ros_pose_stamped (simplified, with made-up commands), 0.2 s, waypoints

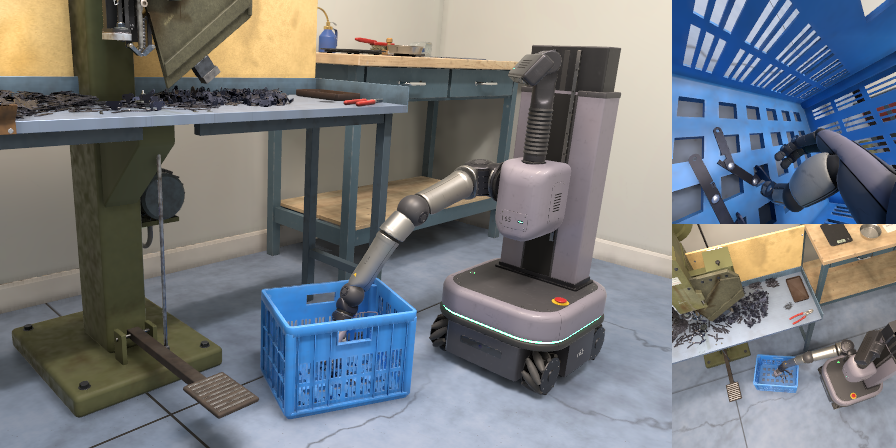R 571 -250 58, -11 -10 -99, 97 20 -12, 28, tips 13 19 104, 19 60 105, 5 59 105, -9 35 51. Camera 1643 817 903, -68 -68 -28, -72 69 4
pose: {position: {x: 0.5713, y: -0.2504, z: 0.0577}, orientation: {x: -0.629, y: -0.774, z: 0.072, w: 0.010}}
gripper: {position: 0.0277}
thumb: {thumb_x: 0.0126, thumb_y: 0.0194, thumb_z: 0.1044}
index: {index_x: 0.0193, index_y: 0.0600, index_z: 0.1052}
middle: {middle_x: 0.0051, middle_y: 0.0594, middle_z: 0.1050}
ring: {ring_x: -0.0085, ring_y: 0.0352, ring_z: 0.0513}

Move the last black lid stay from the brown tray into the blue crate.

pose: {position: {x: 0.5708, y: -0.2500, z: 0.1054}, orientation: {x: -0.629, y: -0.774, z: 0.072, w: 0.011}}
gripper: {position: 0.0292}
thumb: {thumb_x: 0.0124, thumb_y: 0.0189, thumb_z: 0.1044}
index: {index_x: 0.0193, index_y: 0.0609, index_z: 0.1052}
middle: {middle_x: 0.0051, middle_y: 0.0602, middle_z: 0.1050}
ring: {ring_x: -0.0085, ring_y: 0.0340, ring_z: 0.0545}
